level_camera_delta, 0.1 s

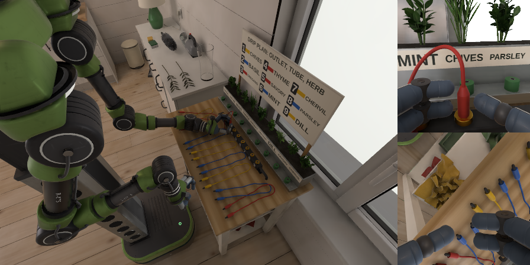R -101 764 319, 33 87 36, 21 -45 87, 18, tips 0 -18 129, 12 17 131, -12 17 131. L 114 795 726, 96 2 28, 28 11 -95, 19, tips 0 19 129, 12 -18 131, -12 -17 131. Base. Camera 1608, -7 77 64, 100 9 0

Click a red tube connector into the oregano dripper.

R500500500500500500499t500500500i500500500m500500500 L486498495500500500499t500500500i500501500m500500500 B500500500
